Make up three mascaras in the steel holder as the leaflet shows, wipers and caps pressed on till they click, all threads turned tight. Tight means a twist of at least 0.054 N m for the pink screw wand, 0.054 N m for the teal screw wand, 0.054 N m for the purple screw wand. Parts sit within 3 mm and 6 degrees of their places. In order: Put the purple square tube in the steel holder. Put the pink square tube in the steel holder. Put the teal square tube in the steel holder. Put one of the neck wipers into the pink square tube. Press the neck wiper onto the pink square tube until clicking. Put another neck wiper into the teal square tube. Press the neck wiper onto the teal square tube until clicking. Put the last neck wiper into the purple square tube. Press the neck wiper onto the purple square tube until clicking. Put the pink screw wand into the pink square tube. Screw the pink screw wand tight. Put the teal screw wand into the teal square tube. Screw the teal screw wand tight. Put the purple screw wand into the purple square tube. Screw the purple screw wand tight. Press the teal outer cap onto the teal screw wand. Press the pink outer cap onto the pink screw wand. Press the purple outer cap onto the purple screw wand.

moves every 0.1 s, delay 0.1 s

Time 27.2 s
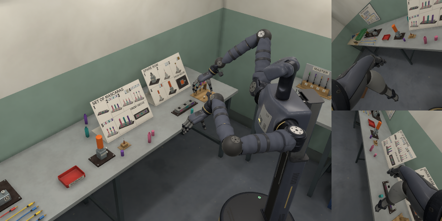C537 R558808720500600500401500488096t515488623i521606624m504606625r487607622l472604602e644712720 L534794599500600500599500512096t515512623i521394624m504394625r487393622l472396602e569756522

hold
B504500503
B514500512
B527501523
R495501498 L495502498 B540501534
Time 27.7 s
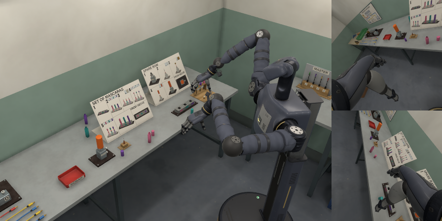C537 R553808718499600500401499486096t515488623i521606624m504606625r487607622l472604602e640712719 L532794597500600500599501514096t515512623i521394624m504394625r487393622l472396602e568756521

B551502542
R495501497 B559502548
L499501498 B563503552
L501500498 B563503553
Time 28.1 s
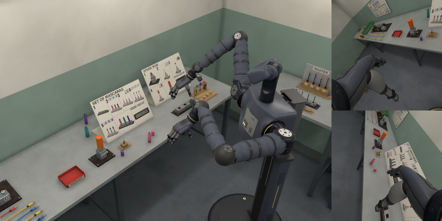C537 R510809695500600500404500472096t515488623i521606624m504606625r487607622l472604602e595711710 L508794573500600500596500528096t515512623i521394624m504394625r487393622l472396602e556756502

B560503551
B554502544
B545502536
B533501527
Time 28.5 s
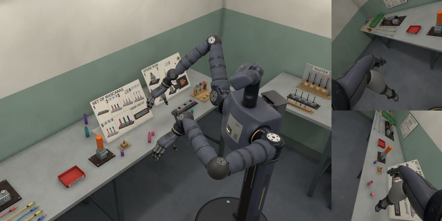C537 R476809670501600500409501459096t515488623i521606624m504606625r487607622l472604602e559711696 L490795548501600500591499541096t515512623i521394624m504394625r487393622l472396602e548756485

R504499502 L503498503 B520501516
R505498504
B505500500
B510500499
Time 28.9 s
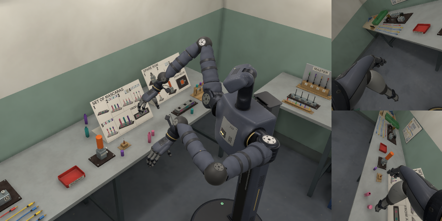C537 R470808665500600500410500456096t515488623i521606624m504606625r487607622l472604602e551712692 L487794543500600500590500544096t515512623i521394624m504394625r487393622l472396602e546756481

B518500500
B525500501
B532500500
B538500500
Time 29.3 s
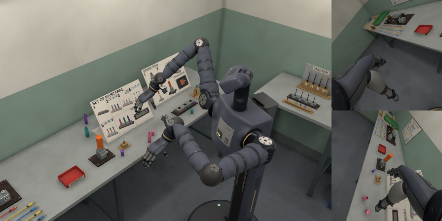C537 R461808660500600500410500456096t515488623i521606624m504606625r487607622l472604602e542712688 L478794538500600500590500544096t515512623i521394624m504394625r487393622l472396602e537756477

B543500500
B548500500
R499501499 B553500500
B558500500
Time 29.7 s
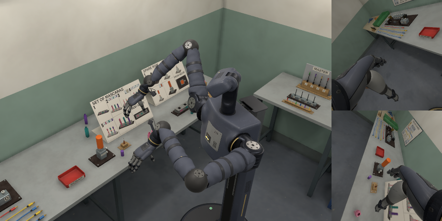C537 R446808653500600500410500456096t515488623i521606624m504606625r487607622l472604602e529712682 L463794531500600500590500544096t515512623i521394624m504394625r487393622l472396602e524756471

B563500500
B566500500
B569500501
B571500501
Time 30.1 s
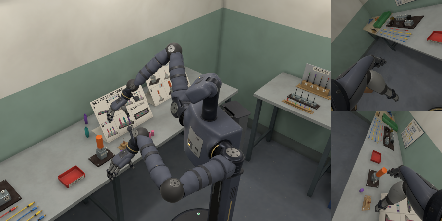C537 R421808640500600500410500456096t515488623i521606624m504606625r487607622l472604602e506712670 L438794519500600500590500544096t515512623i521394624m504394625r487393622l472396602e501756459

B573500501
B574500501
B575500501
B574500501
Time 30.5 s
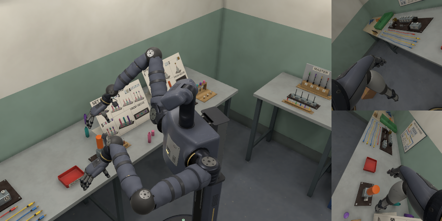C537 R393808626500600500410500456096t515488623i521606624m504606625r487607622l472604602e478712657 L410794505500600500590500544096t515512623i521394624m504394625r487393622l472396602e473756445

B574500501
B573500501
B571500500
B567500500
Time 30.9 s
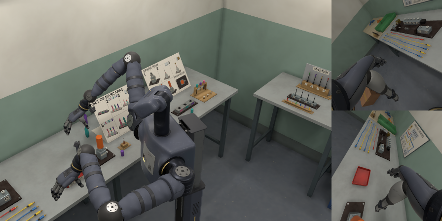C537 R361809610500600500410500456096t515488623i521606624m504606625r487607622l472604602e442712639 L379794489500600500590500544096t515512623i521394624m504394625r487393622l472396602e438756428

B564500501
B561500501
B557500501
B552500500
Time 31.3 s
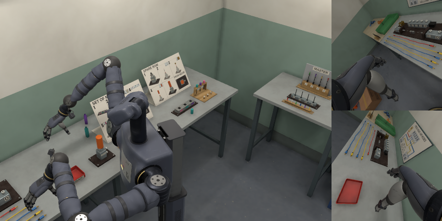C537 R340808600500600500410500456096t515488623i521606624m504606625r487607622l472604602e424712630 L358794478500600500590500544096t515512623i521394624m504394625r487393622l472396602e420756419

B547500500
B541500500
B535500501
B529500500
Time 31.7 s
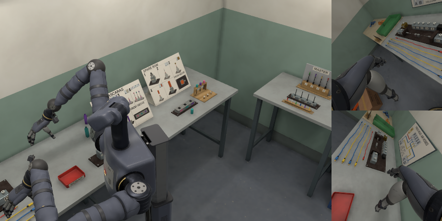C537 R321809590500600500410500455096t515488623i521606624m504606625r487607622l472604602e402712619 L339795469500600500590500545096t515512623i521394624m504394625r487393622l472396602e399756408

B523500500
B516500500
B509500501
hold
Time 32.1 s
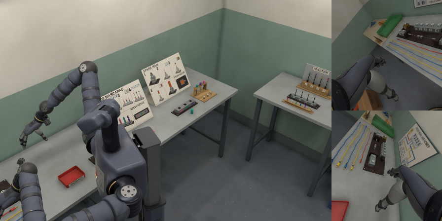C537 R314809587500600500410500455096t515488623i521606624m504606625r487607622l472604602e396712616 L332795465500600500590500545096t515512623i521394624m504394625r487393622l472396602e392756405

hold
hold
hold
hold
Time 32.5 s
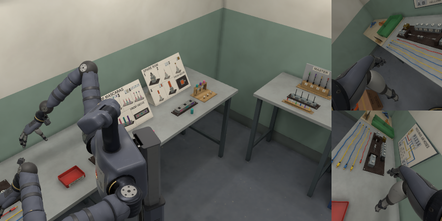C537 R315808587500600500411500455096t515488623i521606624m504606625r487607622l472604602e396712616 L333794466500600500589500545096t515512623i521394624m504394625r487393622l472396602e392756405

hold
hold
hold
hold
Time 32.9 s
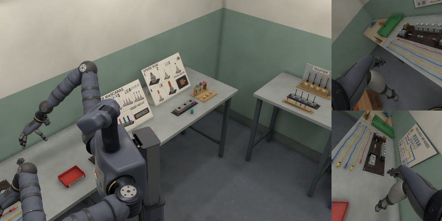C537 R315808587500600500411500455096t515488623i521606624m504606625r487607622l472604602e396712616 L333794465500600500589500545096t515512623i521394624m504394625r487393622l472396602e392756405

Ri501500500r500495501
Rm501500500r500472499l501485506
Ri502500500m502500500r501440477l505454502
Rr502441452l507436478
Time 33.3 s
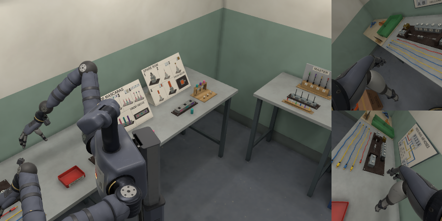C537 R315808587500600500411500455096t515488623i522605624m505606625r486575620l473587609e396712616 L333794465500600500589500545096t515512623i521394624m504394625r487393622l472396602e393756405

Rr504465447l506452454
Rr502491466l504479458
Rl501499476
hold
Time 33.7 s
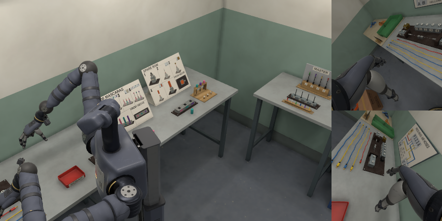C537 R315808587500600500411500455096t515488623i523606624m506606625r490540567l478538563e396712616 L333794465500600500589500545096t515512623i521394624m504394625r487393622l472396602e392756405

Rr500500499
R498499500499501501500
R494496499497503504500
R489493500494506507500
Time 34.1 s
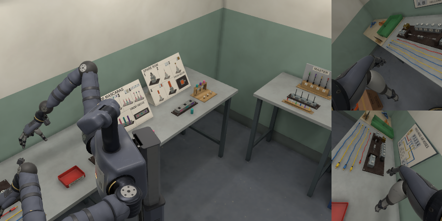C537 R313808587498600498410497457096t515488623i523606624m506606625r490540566l478539560e396712617 L333794465500600500589500545096t515512623i521394624m504394625r487393622l472396602e392756405

R485490501492509510500
R480487505491513513500
R477484511491516515500
R476483518490520516500e508511509
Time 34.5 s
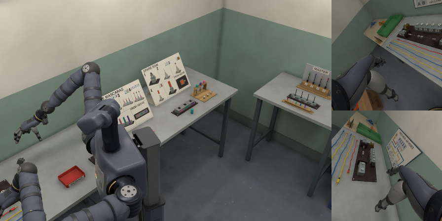C537 R305802589479597487406476475096t515488623i523606624m506606625r490540566l478539560e399715620 L333794465500600500589500545096t515512623i521394624m504394625r487393622l472396602e393756405

R478484527490525516500e510515512
R482488537492529515500e510517513
R488493546493532512500e510518513
R497501553494535507500e509520513
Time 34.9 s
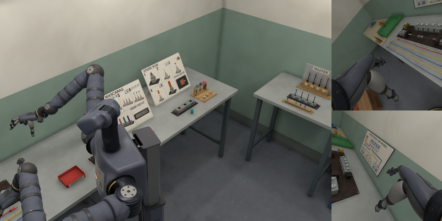C537 R296797601456589488410457511096t515488623i523606624m506606625r490540566l478539560e402720624 L333794465500600500589500545096t515512623i521394624m504394625r487393622l472396602e393756405

R509511556495538501500e509521513
R522521555497538496500e508522512
R534524554498538491500e511522511
R542514554499535489500e520521509
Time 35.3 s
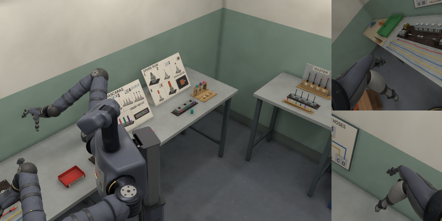C537 R301803625455589507430460559096t515488623i523606624m506606625r490540566l478539560e406729629 L333794465500600500589500545096t515512623i521394624m504394625r487393622l472396602e393756405

R546502551499530490500e529519506
R548498545498526491500e533519504
R549501536495522490500e533522503
R547506526493519489500e529522502
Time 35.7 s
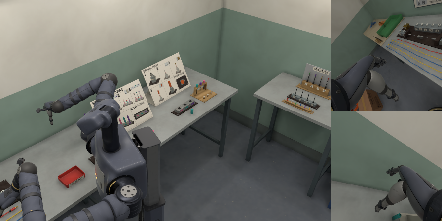C537 R321805646474595519456471585096t515488623i523606624m506606625r490540566l478539560e417738632 L333794465500600500589500545096t515512623i521394624m504394625r487393622l472396602e392756405

R544511517491515489500e526524501
R539513509490512490500e522523500
R533513504490510491500e517520500
R526511501492507492500e512516500
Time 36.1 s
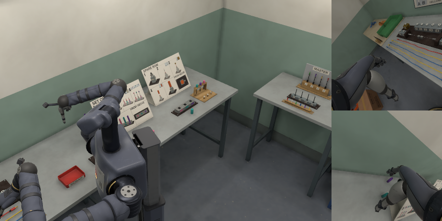C537 R339810652492599509471489595096t515488623i523606624m506606625r490540566l478539560e429748633 L333794466500600500589500545096t515512623i521394624m504394625r487393622l472396602e392756405

R520509499493504494500e509512499
R512506498495503496500e506509500
R506503499
hold
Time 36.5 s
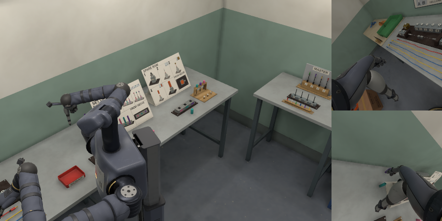C537 R347814651499600500477500597096t515488623i523606624m506606625r490540566l478539560e434754633 L333794465500600500589500545096t515512623i521394624m504394625r487393622l472396602e392756405

hold
hold
R501505511500501500500t500507501i500489501m500492500
R502511524500503500500t500512501i500485501m500488500
R502515533500504500500t500512501i501486501m500488500
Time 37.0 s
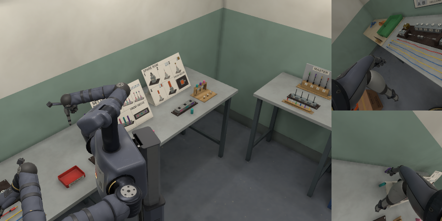C537 R347815653500600500478500597096t515489623i523603625m506605625r490540566l478539560e434754633 L333794465500600500589500545096t515512623i521394624m504394625r487393622l472396602e392756405

R502516537500505500500t500513500i501489500m500488500
R503517539500505500500t500512500i500488500m500488500
R503518539500505500500t500513500i500490500m500488500
R503518540501505500500t500513500i500489500m500488500e491512504
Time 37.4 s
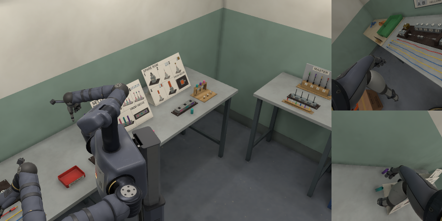C537 R348822668500600499484501599066t515505624i524585626m506589625r490540566l478539560e431756634 L333794466500600500589500545096t515512623i521394624m504394625r487393622l472396602e393756405

R503518541501505500500t500511500i500490500m500488500e487513505
R503519541501506500500t500510500i500494500m500490500
R503519541500506500500t500502500i500496500m500495500
R503519540500505500500t500502500m500497500
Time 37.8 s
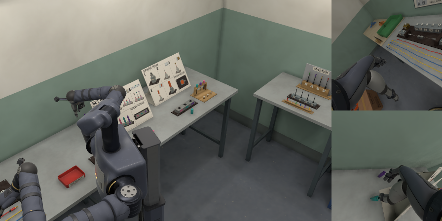C537 R349831688501600499493501600037t515521624i524573626m506573625r490540566l478539560e424761636 L333794465500600500589500545096t515512623i521394624m504394625r487393622l472396602e393756405

R503519540501505500500i500497500l500500499
R503520539501505500500t501509499i499494499m500495499r500501498l501501498
R503521537501505500500t500502500i500499500m500499500r500500499l500500499
R502522534501505501500i500502500m500501500
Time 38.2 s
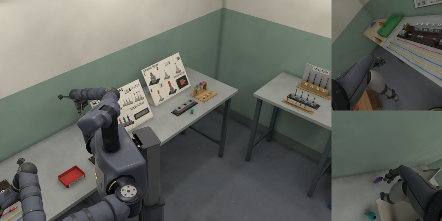C537 R350838703501600499500501600033t515522624i524569626m506570625r490540566l478539559e416765638 L333794465500600500589500545096t515512623i521394624m504394625r487393622l472396602e393756405

R501522530501505501500r500500501l500500501
R501521522
R501518513
R501510506501501500500
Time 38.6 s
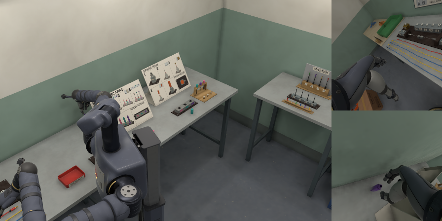C537 R351848715500600499506501600033t515523624i524571626m506571625r490540566l478539560e405772638 L333794466500600500589500545096t515512623i521394624m504394625r487393622l472396602e393756405

R500503502
R500500500
hold
hold
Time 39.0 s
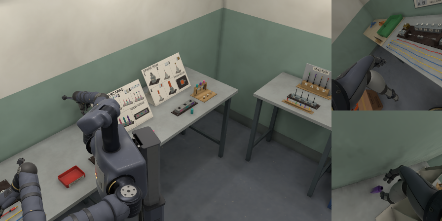C537 R351850717500600500507500600034t515523624i524571626m506571625r490540566l478539560e403774638 L333794465500600500589500545096t515512623i521394624m504394625r487393622l472396602e392756405

R500504500
R500510499
R500518499
R500524500
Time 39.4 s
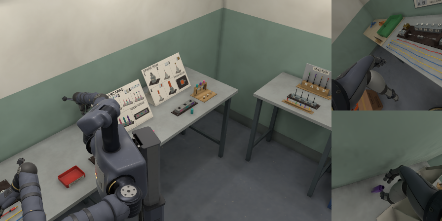C537 R351855717500600500507500600034t515523624i524571626m506571625r490540566l478539560e402776637 L333794465500600500589500545096t515512623i521394624m504394625r487393622l472396602e392756405

R500524500
R500519500e495517497
R500511500e498515498
R501505500e499509499
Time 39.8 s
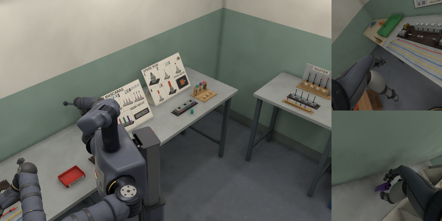C537 R351863717500600500507500600034t515523624i524571626m506571625r490540566l478539560e399781636 L333795466500600500589500545096t515512623i521394624m504394625r487393622l472396602e392756405

R501502500e500504499
hold
hold
hold
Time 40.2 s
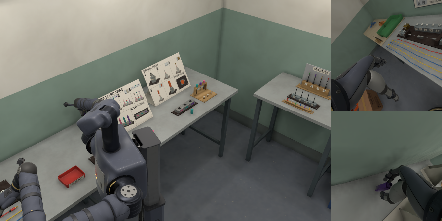C537 R351863717500600500507500600034t515523624i524571626m506571625r490540566l478539560e399784636 L333794465500600500589500545096t515512623i521394624m504394625r487393622l472396602e393756405

Rt500509500i500491500m500492500
Rt500513500i500487500m500488500
Rt500512500i500487500m500488500
Rt500503499i500498499m500498499
Rt501511496i499497498m500497498r500500498l501500498
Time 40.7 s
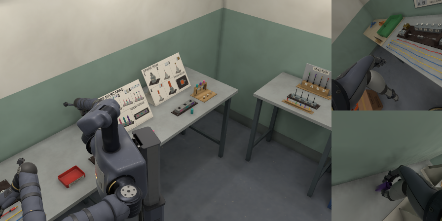C537 R351863717500600500507500600016t515531625i524562626m506562626r490540566l478539560e399784636 L333794465500600500589500545096t515512623i521394624m504394625r487393622l472396602e392756405

Rt502519493i498493497m500494496r500500497
Rt502521493i498491497m500491496l501500497
Ri498489496m500490496r500500497l501500497
R500492496499498500500i498488496r500500497
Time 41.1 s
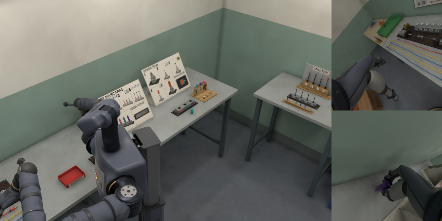C537 R351864717500600500507500600015t515533624i524562625m506563625r490540564l479539558e399784636 L333794466500600500589500545096t515512623i521394624m504394625r487393622l472396602e392756405

R498478490499496500500l500500498
R494470478500492500500r500500497l500500498
R488470462500487500500
R484473449500484500500r500501497l500501498
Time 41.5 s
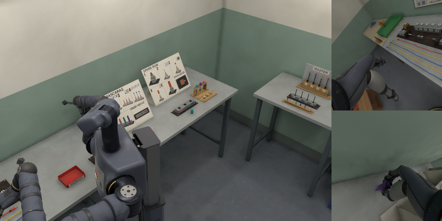C537 R349855710500600500498500600014t515533624i523562625m506562625r490540560l479539554e410774638 L333794466500600500589500545096t515512623i521394624m504394625r487393622l472396602e392756405

R482477441500483500500
R481481438499483500500e527487497
R480483437499482500500i499489497r500501498l500501498e521491497
R480483437499482500500e515492498
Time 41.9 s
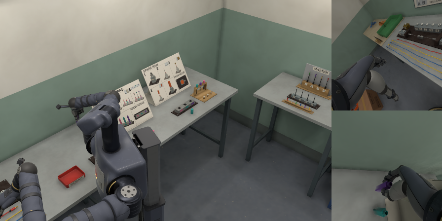C537 R342845685501600500474500596014t515533624i523562625m506562625r490541558l479540553e421768637 L333795465500600500589500545096t515512623i521394624m504394625r487393622l472396602e392756405

R481483437499482500500e510493499
R481483437499482500500r499501499l500501499
R480483436499482500500
R480483436499482500500
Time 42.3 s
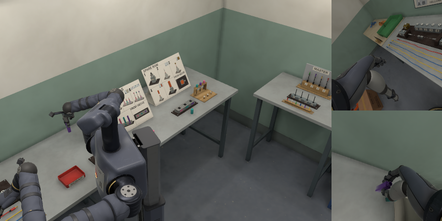C537 R334838659501600501449500586014t515533624i524562626m506562625r490542556l478542551e424764636 L333794465500600500589500545096t515512623i521394624m504394625r487393622l472396602e392756405

R480483437499482500500
R480483437499482500500e487501502
R481483437499482500500
R481483437499482500500
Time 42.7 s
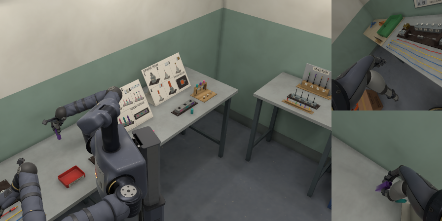C537 R326831632500600500429500570014t515533624i524562626m506562625r490542556l478542551e419764637 L333795465500600500589500545096t515512623i521394624m504394625r487393622l472396602e393757405

R480482438499482500500
R481483438499483500500
R481483438499483500500
R480483438500482500500
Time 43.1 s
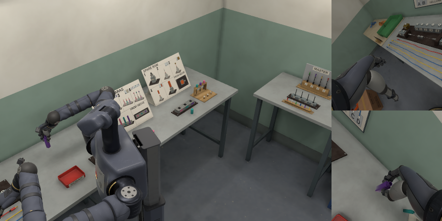C537 R319824608500600500415500552014t515533624i524562626m506562625r490542556l478542551e409763638 L333794465500600500589500545096t515512623i521394624m504394625r487393622l472396602e393756405

R480483438500482500500
R481483437499482500500
R481482437499482500500
R481482438500483500500
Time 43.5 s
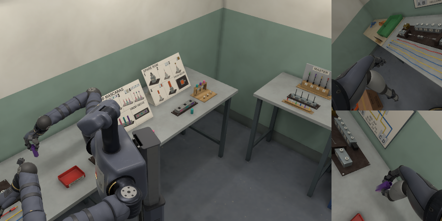C537 R311817582500600500404500528014t515533624i524562626m506562625r490542556l478542551e389765636 L333794465500600500589500545096t515512623i521394624m504394625r487393622l472396602e392756405

R481483438500483500500
R482484439499483500500e448501475
R483484444499484500500e454498474
R486486452500487501500e462496475 Le501498499
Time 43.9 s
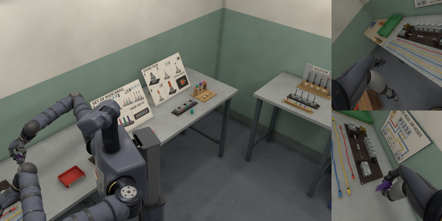C537 R303808552501600500400501500014t515533624i524562626m506562625r490542556l478542551e361766624 L333794465500600500589500545096t515512623i521394624m504394625r487393622l472396602e392756405

R489489463500491501500
R492492476
R497497489499499500500
hold
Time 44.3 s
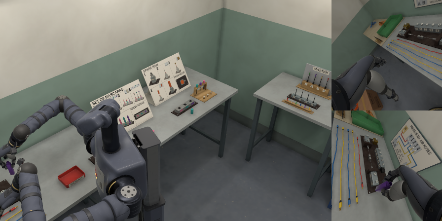C537 R299804538500600500401500489014t515533624i524562626m506562625r490542556l478542551e352765617 L333794465500600500589500545096t515512623i521394624m504394625r487393622l472396602e393756405

hold
hold
B498500503
B491500514
